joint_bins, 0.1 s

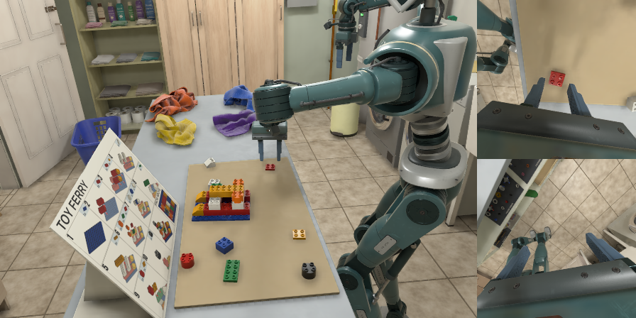R joints -12 118 19 122 -64 80 -142, 346 -333 249, 0 0 -100, 0 -100 0, 110. L joints 88 49 -106 112 -98 74 0, 411 196 52, 0 -1 -100, 91 42 0, 45. Torso joints 431. Base. Camera -108 1189 644, 48 -74 -47, -85 -52 -5

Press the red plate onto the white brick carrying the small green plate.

128 128 128 128 128 128 128 255 125 127 127 126 125 125 128 104 128 128 128 128
